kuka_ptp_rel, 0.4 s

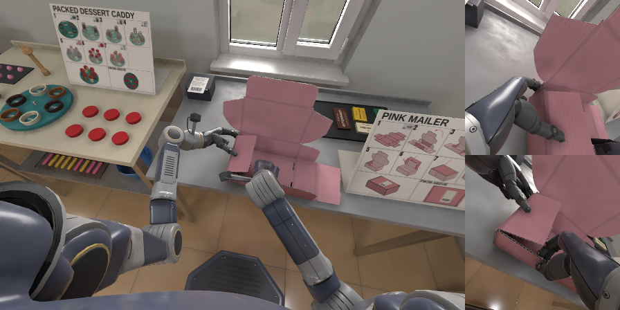R joints -5 5 -39 105 -25 -82 46, 408 -16 816, 3 1 -100, 100 -7 3, 0, tips 15 37 124, 24 48 123, 6 48 122, -10 43 56, -22 42 51. L joints -3 17 17 76 54 -74 10, 527 78 840, -12 -91 -40, -96 1 27, 96, tips 26 14 121, 23 -105 124, 6 -106 125, -10 -40 66, -22 -39 60. Torso joints 580. Base. Head 10 57. Camera 98 14 1429, 54 10 -83, 18 -98 0

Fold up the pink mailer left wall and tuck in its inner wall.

L: PTP_REL {A1 0.09, A2 0.03, A3 0.02, A4 -0.46, A5 0.44, A6 0.19, A7 -0.93}
L: GRIP(89.5)
L: SET_thumb({thumb_x -1.9, thumb_y -0.9, thumb_z 0.7})
